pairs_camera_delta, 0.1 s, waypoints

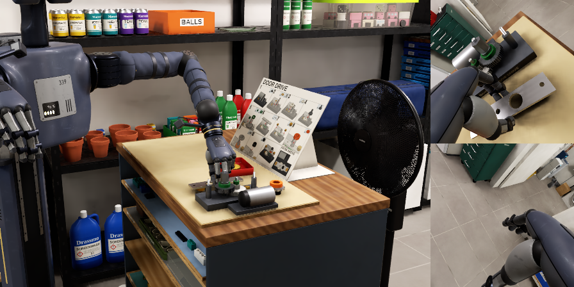R -374 8 953, 0 96 29, 82 17 -55, 96, tips 15 -12 123, 21 106 124, 4 106 125, -13 107 122, -28 104 102. L 4 115 1537, 0 96 29, -40 -27 88, 31, tips 15 -23 124, 24 -69 126, 6 -69 125, -10 -40 59, -21 -40 53. Base. Camera 590, 0 -96 -29

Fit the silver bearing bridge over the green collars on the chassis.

R: position x=+0 y=-1 z=+0 | L: position x=+8 y=-36 z=-28 rotation rx=+0.3 ry=-0.8 rz=-0.3 grip=-15 thumb thumb_x=+2 thumb_y=-18 thumb_z=-4 index index_x=-1 index_y=+10 index_z=-2 middle middle_x=+0 middle_y=+7 middle_z=-2 ring ring_x=+0 ring_y=-2 ring_z=-2 little little_x=+0 little_y=-1 little_z=-1 | base forward=+0 left=+0 turn_left=-0.1
